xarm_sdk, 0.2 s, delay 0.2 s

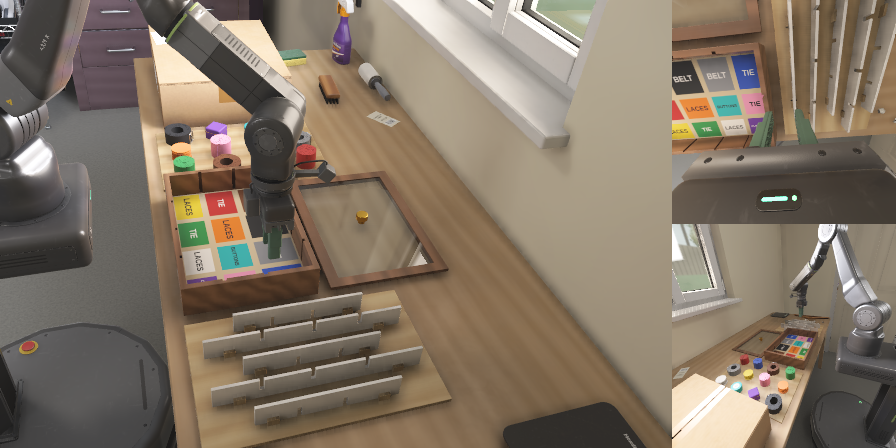R 478 -298 185, 0 1 -100, -2 -100 -1, 30. Base. Camera 290 -1059 853, 29 73 -62, 95 -31 8
arm.set_servo_cartesian([478.1, -298.1, 184.5, -179.6, 0.3, -1.0])
arm.set_gripper_position(235)
base.move(0.0, 0.0, 0.0)

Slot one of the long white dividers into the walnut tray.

arm.set_servo_cartesian([482.7, -369.6, 169.2, -180.0, 0.2, -1.0])
base.move(-0.2, -0.2, 0.0)
